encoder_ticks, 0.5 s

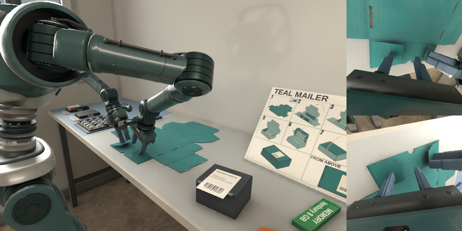R joints 76 41 -116 114 71 -34 -102, 347 -53 41, 1 50 -87, 1 87 50, 50. L joints 75 41 -114 113 72 -36 74, 350 54 41, 1 -50 -87, -2 -87 50, 50. Torso joints 471. Base. Camera -92 -775 422, 63 72 -29, 75 -66 -2
2917,2510,733,3343,2851,1656,891,50,2905,2516,752,3337,2868,1644,2895,50,471,0,0,2048

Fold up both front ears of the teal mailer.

3019,2516,755,3386,2941,1529,894,49,3003,2524,776,3386,2934,1517,2921,50,471,0,0,2048
